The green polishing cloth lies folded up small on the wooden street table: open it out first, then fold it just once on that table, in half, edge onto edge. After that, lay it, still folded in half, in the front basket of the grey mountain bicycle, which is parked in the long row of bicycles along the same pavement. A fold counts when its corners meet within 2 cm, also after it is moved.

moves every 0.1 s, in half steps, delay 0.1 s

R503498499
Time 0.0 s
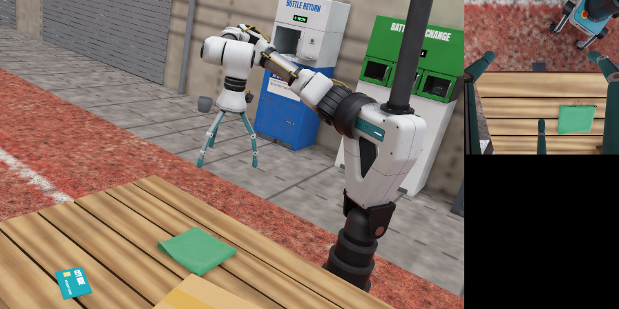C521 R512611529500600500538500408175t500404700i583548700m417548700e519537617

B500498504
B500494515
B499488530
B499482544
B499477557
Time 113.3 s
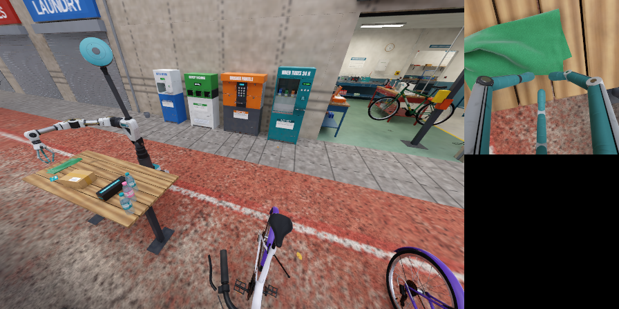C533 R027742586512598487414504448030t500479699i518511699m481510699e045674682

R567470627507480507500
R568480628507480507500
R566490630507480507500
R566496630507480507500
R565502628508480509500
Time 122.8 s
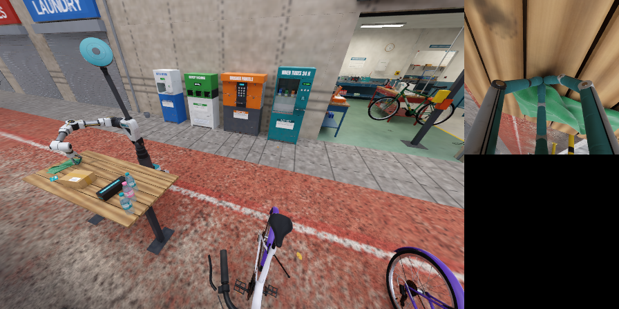C533 R079759596469590531435504424001t500495700i507506700m495502700e065670652

Rt500486500i510504500m488508500
Rt500494500m493504500
Ri502501500m498501500
Rt500501500i499500500m501500500
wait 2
R501492501495498494500
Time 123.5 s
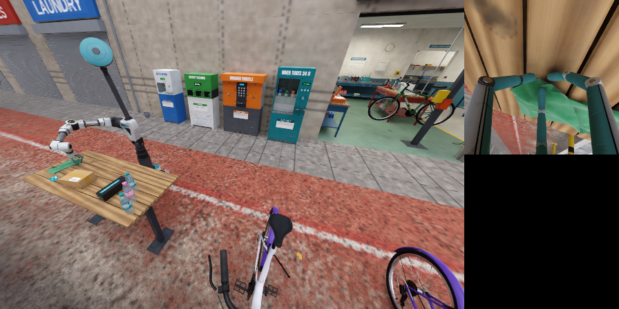C533 R079759596469590531435504424024t500481699i516509699m484510699e065670652

R501480501486496485500
R500468503480494478500
R498460507474494472500
R494458508473492471500
R484460509473492471500
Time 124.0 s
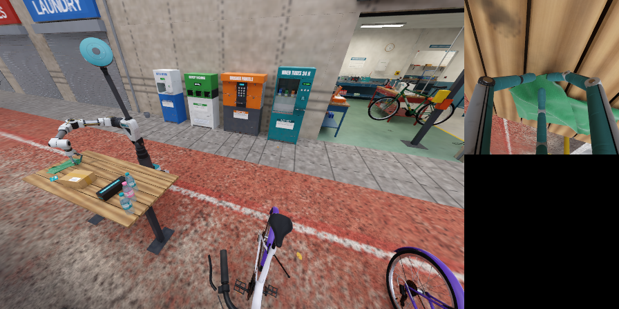C533 R079755596479596520437503422024t500481699i516509699m484510699e056668662

R476466512473492471500
R471474513473492471500
R476482512477494475500
R486488508485496484500
hold
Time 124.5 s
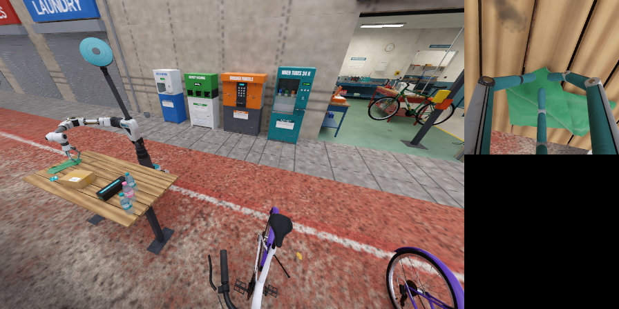C533 R075750596498600502442500419024t500481699i516509699m484510699e046671679

hold
hold
hold
R512510489500490500500
R518524478500480500500
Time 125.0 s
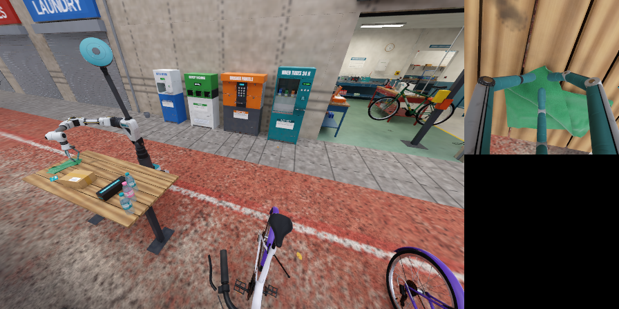C533 R075749596500600500443500418024t500481699i516509699m484510699e046671680

R519542477500472500500
R515552484500470500500e508516479
R507550493500476500500e503518489
R504538499
R503524500
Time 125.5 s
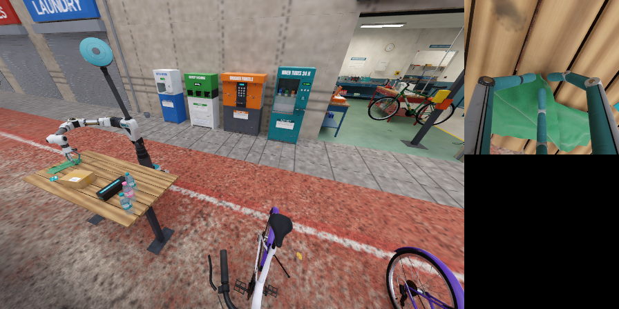C533 R077758593500600500457500410024t500481699i516509699m484510699e047674676

hold
hold
hold
Rt500503499i497498499m503498499
Rt500507498i491495497m509494497
Rt500512496i485491494m515491494
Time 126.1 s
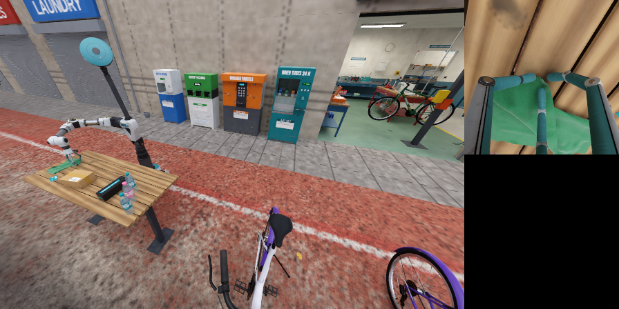C533 R077760593500600500459500409020t500483699i514508699m486509699e047675676

Rt500511497i486492495m514492495
Rt500509498i490494497m510494497
Rm509495497
Rt500507498i490495497m510495497
Rt500508498i489494496m511494496
hold
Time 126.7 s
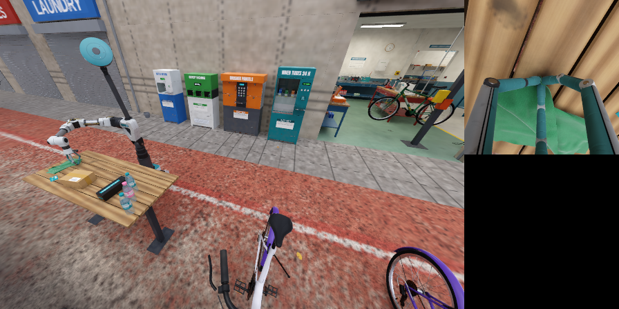C533 R077760593500600500459500409000t500492697i505502697m494502697e047675676

Rm512494496
Rt500509497
Ri488494495
Rm512494495
Ri488493495
hold
R501486504
R498466507
R491442514
R484424521
R475416529
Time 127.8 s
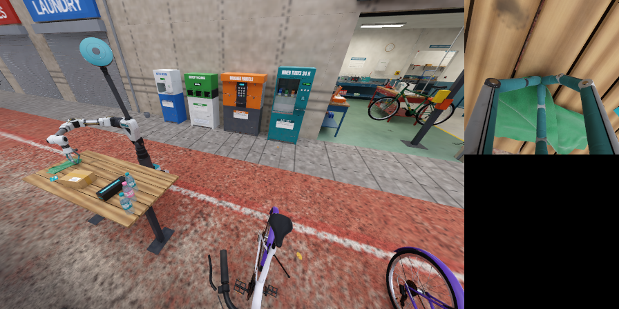C533 R076755594500600500459500409000t500492697i505502697m495502697e046672678

R466414534
R459418538500502500500
R448426541
R436444543
R425468543e483496555
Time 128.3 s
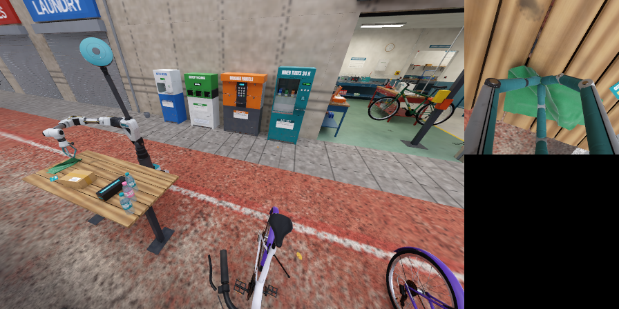C533 R068740600500600500458500409000t500492697i505502697m495502697e043669688

R418492538
R414512534501502501500
R414526534
R418536538
R425542543500502500500
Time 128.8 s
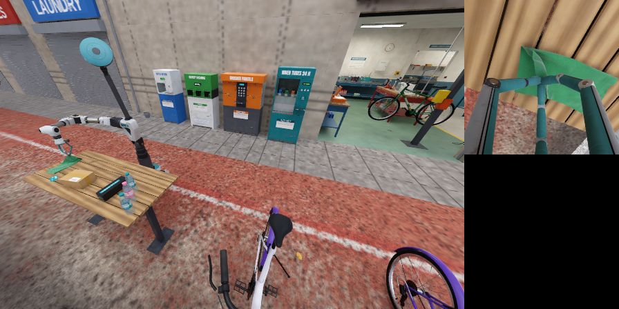C533 R051740608500600500457500410000t500492697i505502697m495502697e040671697

R432550547
R440552548
R453552544
R468540536
R482524522
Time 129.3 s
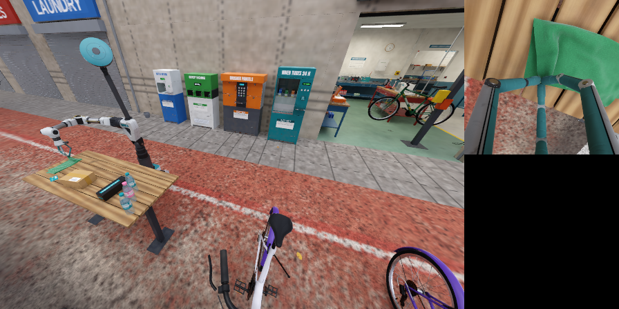C533 R039750616500600500456500410000t500492697i505502697m495502697e038676706

hold
R500500503500502500500
R503498500
hold
hold
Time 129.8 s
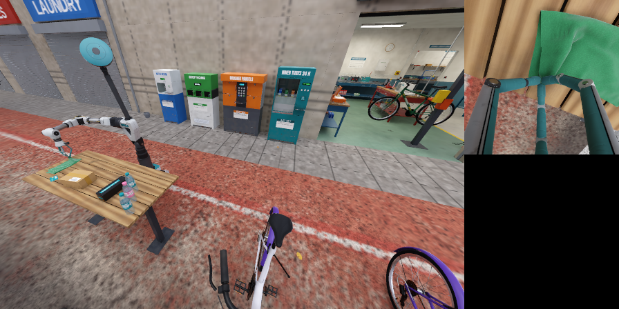C533 R037753618500600500456500410000t500492697i505502697m495502697e038677708

hold
R501506510
R498516518
R495526527
R495528527
R496530525e498506521
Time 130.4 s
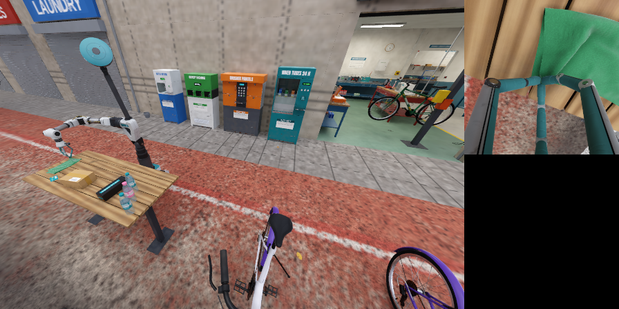C533 R036756621500600500456500410000t500492697i505502697m495502697e037678710

R499526520
R500518514
hold
hold
hold
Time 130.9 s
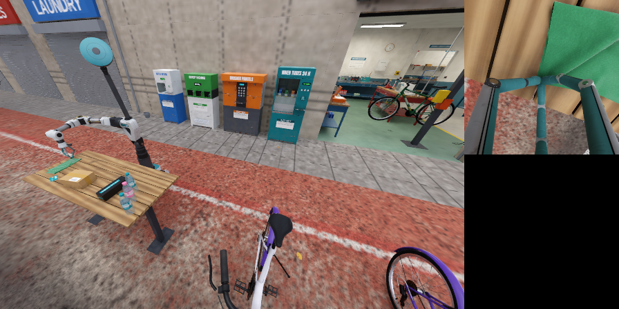C533 R035760624500600500456500410000t500492698i505502697m495502697e037679713

hold
Rt500508497i489494496m511494496
Rt500502500i496498499m504498499
Rt500496502i504503502m496503502
Rt500493502i507505502m493505502
Rt500493501i508505502m492505502
Rt500497500i505503501m496503501
Ri501501500m499501500
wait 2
R503468500499514501500t500497500i503501500m497501500
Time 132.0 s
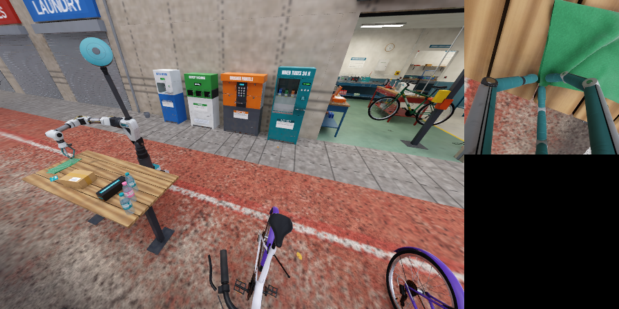C533 R035760624500600500456500410016t500485699i513507699m488507699e037679713

R502440493500526500500
R497414467500538500500
R489408439501542501500m499501500
R482416405501544501500
R479432380501544501500
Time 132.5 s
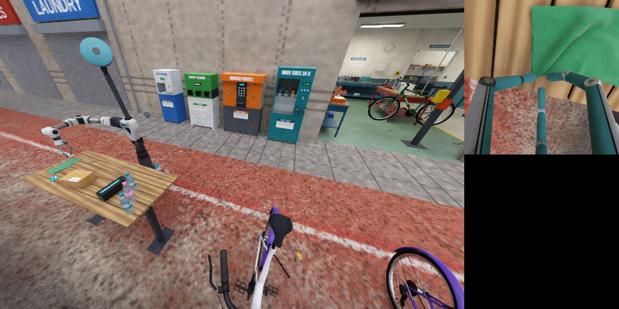C533 R033746616500600500437500423023t500482699i516508699m484509699e038674705

R476454366500544500500e537474361
R476476361499544501500e547480352
R475492362499544501500
R476500366499544501500
R478508386499544501500
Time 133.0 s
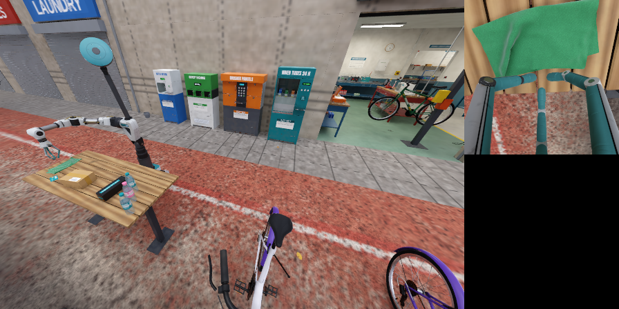C533 R028741589501600501416501445023t500482699i516509699m484509699e048670676

R483512406497542503500
R491510443498532504500
hold
hold
hold
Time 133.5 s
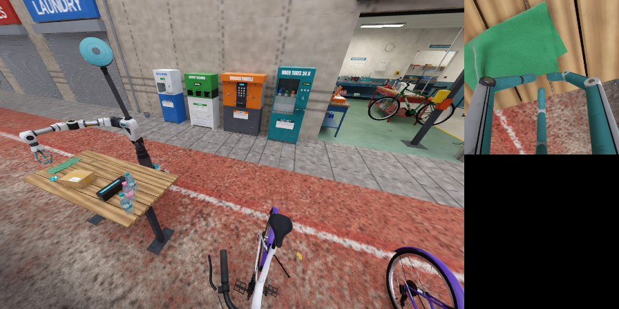C533 R025743576500600501407500463023t500482699i516509699m484509699e056673661

hold
hold
R499520484500492497500
R495542472502484496500
R497558467503480494500
R499558476503482494500
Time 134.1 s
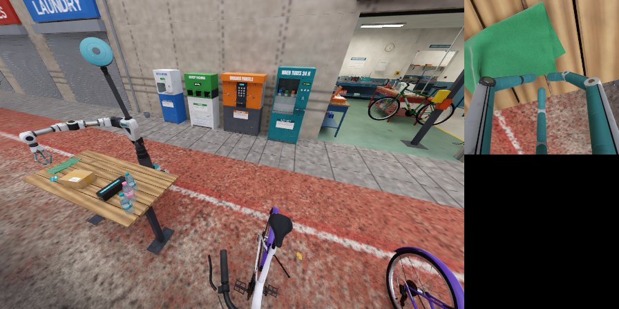C533 R025747573502600501409502459023t500482699i516509699m484509699e062677654

R503556492503484494500
R506548497500486497500e560564441
R507536496500488500500e539554466
R507522496e509536495
R504516504e490524507
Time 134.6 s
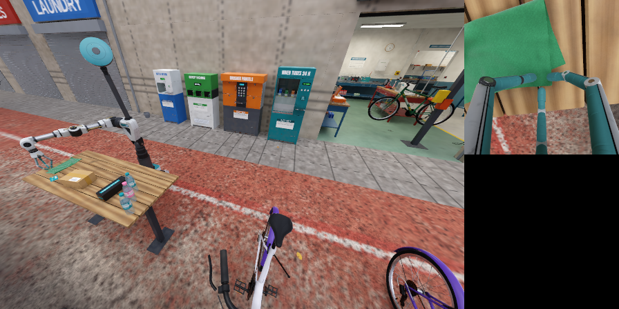C533 R024758570504600503414505450023t500482699i516509699m484509699e072687644

R504518510e488526508
R504520513e501536501
R508514512e506540495
Re504528496
R510502510
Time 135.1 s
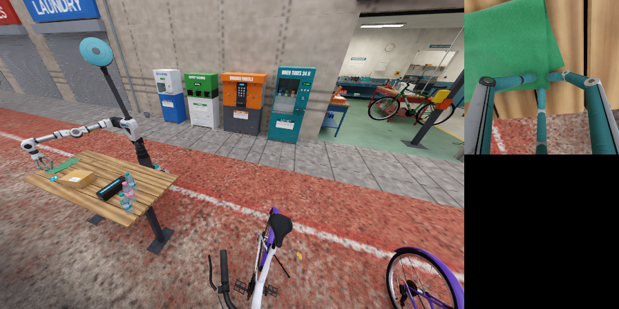C533 R024761570504600503414505449022t500482699i515508699m485509699e072692644

Ri500501501
hold
Rm499500501
Ri493496499m506496499
hold
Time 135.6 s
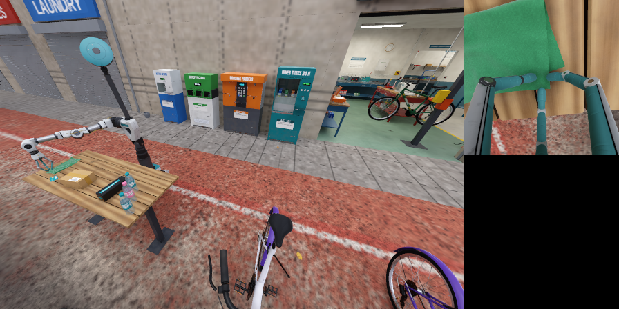C533 R024761570504600502414505449020t500482699i514508699m486508699e072693644

Ri493496498m507496498
Ri493496498m506497498
Ri493496499m506497499
Ri494497499m505497500
Rm505497499
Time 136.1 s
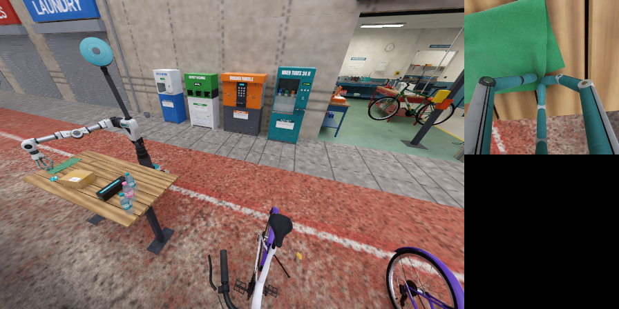C533 R024761570504600502414505449005t500483699i504502697m495503697e072693644

hold
hold
Rm505498499
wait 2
Ri502503502m498503502
Rt500503501i498501502m502500502
hold
Rt500504500i496499500m504499500
R505502509t500506500i495498500m505498500
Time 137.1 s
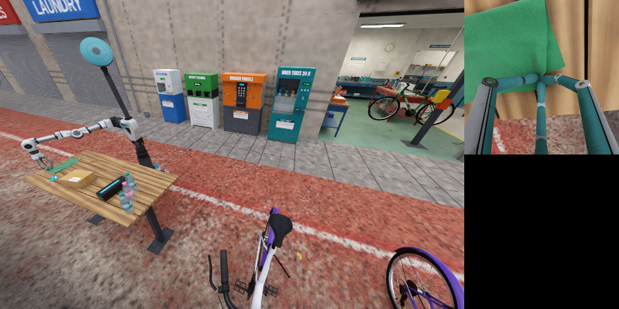C533 R024761570504600502414505449002t500486700i504501700m496501700e072693644

Ri495498500m505498500
Rt500505500i494498500
Rt500507499
hold
Rt500504498i493498497m506498497
Rt500510496i486493494m514494494
Rt500515494i480490491m520490491
Rt500517494i478488490m522489490
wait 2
R502512523504504499500e472468520
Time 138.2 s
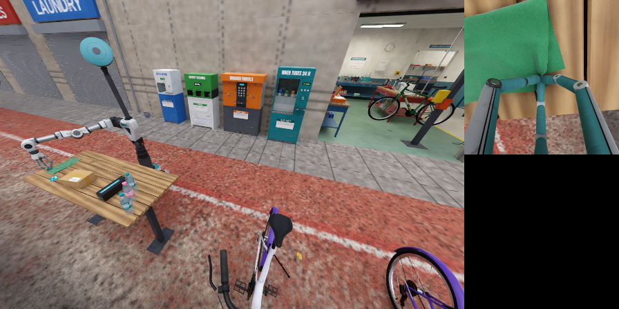C533 R024761570504600502414505449000t500490700i504501701m496501700e072693644

R506502519501502501500e453438538
R510486510496500507500e437422550
R513478502491496508500e444434555
R516468493488496511500
R523454495488498511500i478488489
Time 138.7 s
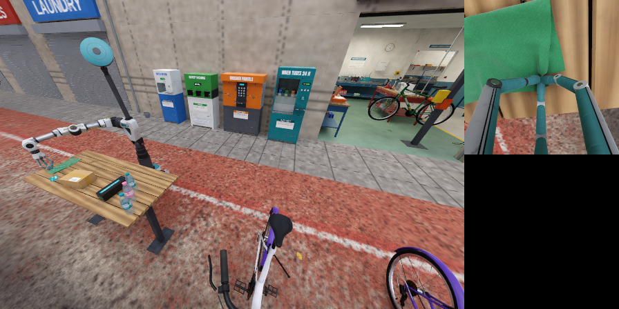C533 R024760571502600501414502449000t500492699i504501701m497500700e062680653

R531448498488500511500
R527458499
hold
hold
Ri480490490m519491490
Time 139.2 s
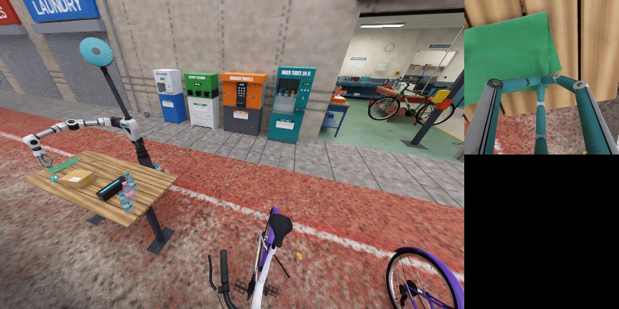C533 R028753570496600495414494449000t500493699i504501701m496500700e058671659

hold
R504496504
Rt500505498i491496495m509497496
R504498504500510500500t500503499i494498497m506498497
R504498502499548499500t500499499i499500497m501500498
R504498502496592496500t500493500i507504499m493505499
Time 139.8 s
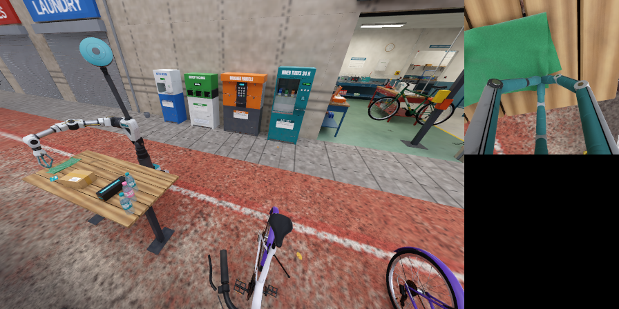C533 R028753570497600495413495451000t500493699i505502700m496501700e058671659

R504496502495624494500t500490500i512507499m488507499
R501496504495632494500t500491501m489507501
R494494505493608498500
R486494505493580504500i501501500e496506507
R480494505493556510500e493506510
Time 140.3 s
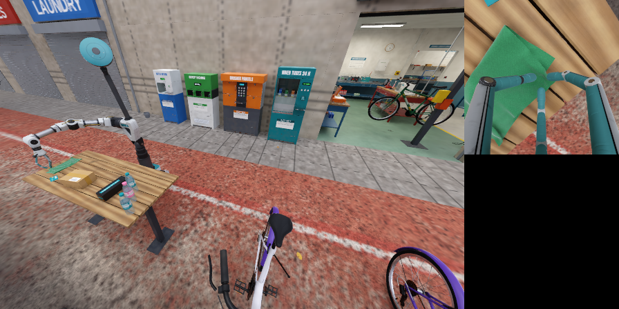C533 R027753570496600495403497524024t500482700i517509699m484509700e057670660

R477494505493546512500m501500500
R479494504493542512500
R484494504493538512500
R491494503495526510500
hold
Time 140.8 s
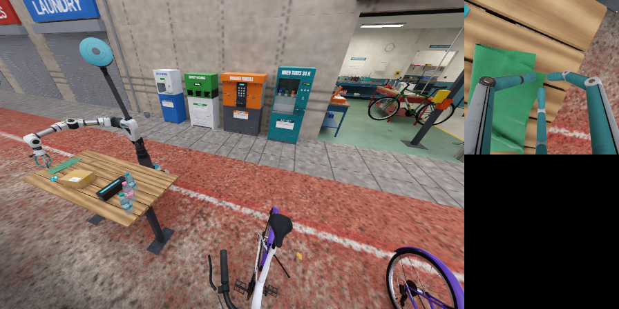C533 R022752570486599492416492553024t500482700i516509699m484509700e056669663

hold
hold
R503496503
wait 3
R504496504
hold
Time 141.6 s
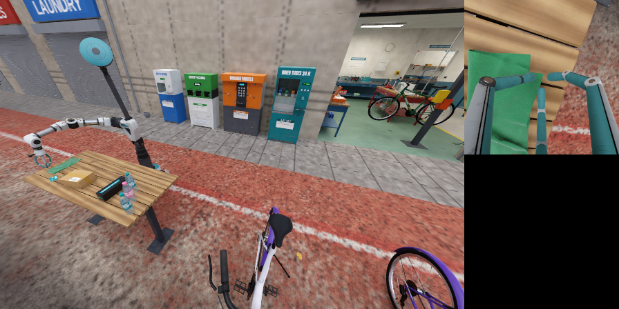C533 R021752571484598493418491556024t500482700i516509699m484509700e056669663

hold
hold
R503500503
R500518506500506500500
R498538510499510499500
R498550510499510499500
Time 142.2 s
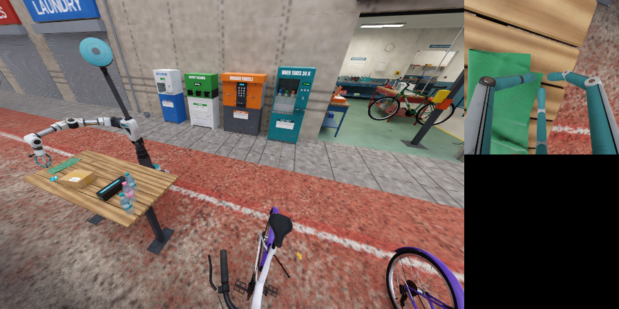C533 R021753571484598493419491558024t500482700i516509699m484509700e056670663

R500548508500508500500
R500530503500506500500
R500514497
R499502490
R498502483
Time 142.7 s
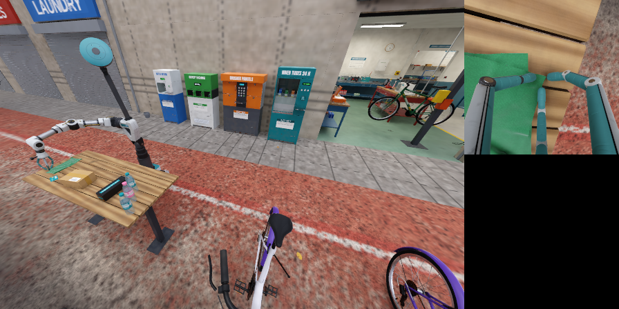C533 R020760572484599493422492562023t500482699i516509699m485509700e056673662

hold
hold
R501502499m499500500
hold
hold
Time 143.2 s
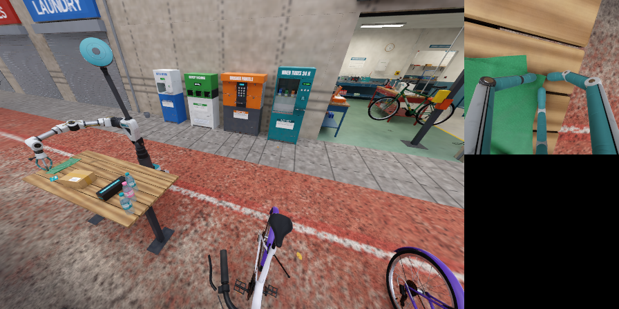C533 R020761569484599493422492562023t500482699i516509699m485509699e057674659

hold
Rt500504500i496498500m503498500
hold
Rt500504500m503498500
Rt500504500i496498500m503498500
Rm503498501
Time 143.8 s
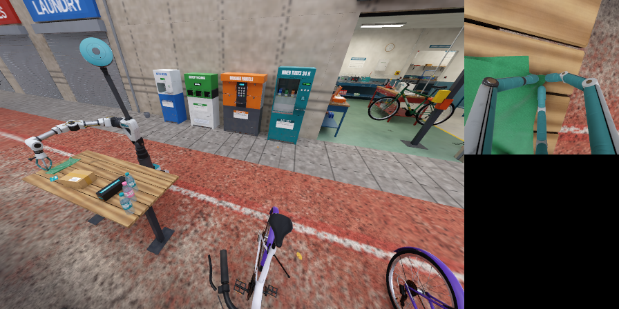C533 R020761569484599493422492562013t500488699i512506699m489507699e057675659

Rt500503501i496498501m503498501
Rt500503501i496498501m503498501
Rt500504500i496498500m504498500
Rt500505500i495497499m504497500
Rt500505500i495497499m504497500
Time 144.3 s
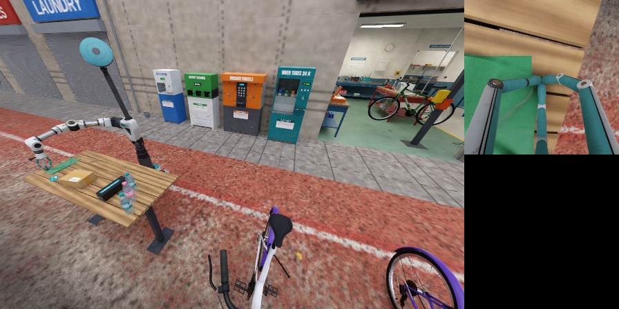C533 R020761569484599493422492562000t500494700i506503700m494504700e057675659

Ri495497500m504497500
Rt500506500i495497500m505496500
Rt500507499i494496499m506496499
Ri493496498m506495499
Rt500508497i490493496m509494496
Rt500513495i483489492m515490493
Rt500518492i478486488m521487489
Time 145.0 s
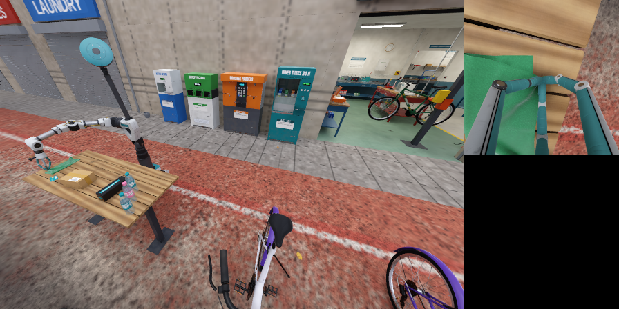C533 R020761569484599493422492562000t500497700i504503701m497504701e057674659

Ri478486489
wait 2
R501482504505500490500t500514494i481488490m517488491
R501464507509498483500t500502497i494495495m505495496
R505452511512498475500t500488499i508504498m491503498
R511452517511498473500t500484500i513507499m487507499
R514466517
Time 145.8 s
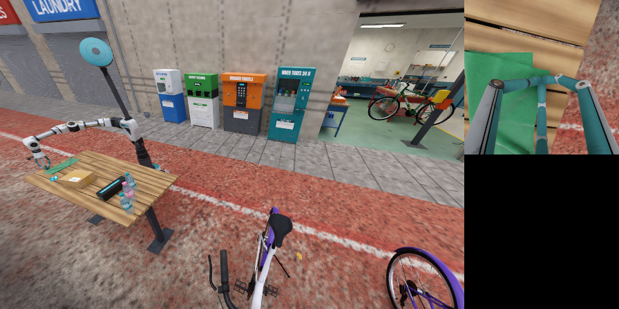C533 R020756570493600498421496561005t500490699i507504699m493504698e061677654

R511480515503500489500m493504501
R508490509t500499500
hold
hold
hold
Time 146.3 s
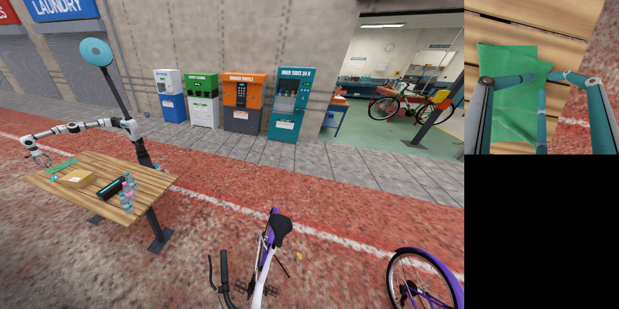C533 R021753572500600500421500561027t500480700i517510700m483510699e062678653

hold
hold
R505498506
R507498507
hold
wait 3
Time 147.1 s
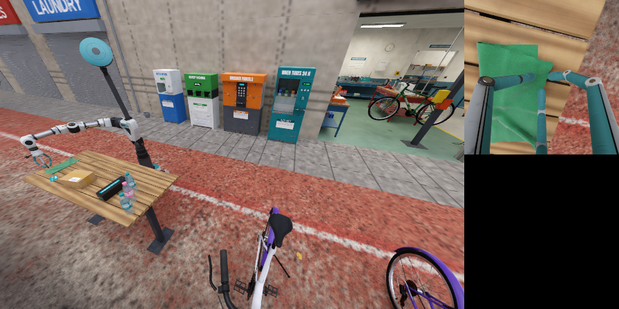C533 R022753572500600500421500561027t500480700i517510700m483510699e062677653

R502496493496492507500t500495500i504503500m495503500
R498498480492486515500t500490500i508505500m492505500
R493500466489482521500
R489502459488482522500t500496500m496502500
R487510457488480522500
R489518461488480522500
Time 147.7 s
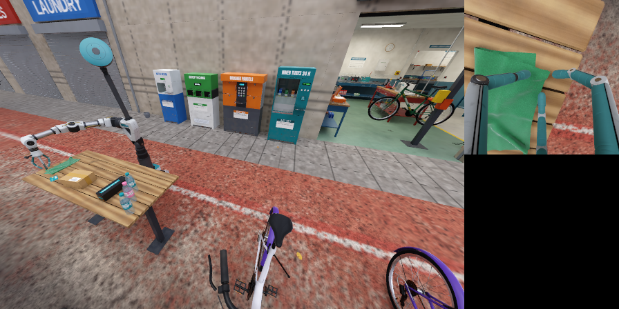C533 R019754566490599494416495553046t500471700i525515700m475515700e062676653

R494524476489484521500
R500528489491488517500
R504526499493492510500
R504522502
R503512503
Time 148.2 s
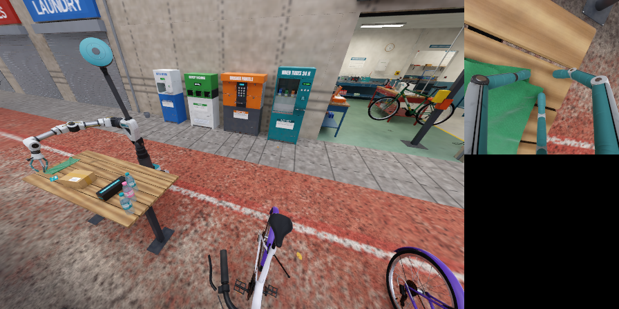C533 R017759561480597487412488545046t500471700i525515700m475515700e059676656

hold
hold
R506502500501504501500t500503500i497498500m502498500
R508502500501508501500t500505500i495497500m504497500
R510502499501512501500t500505500
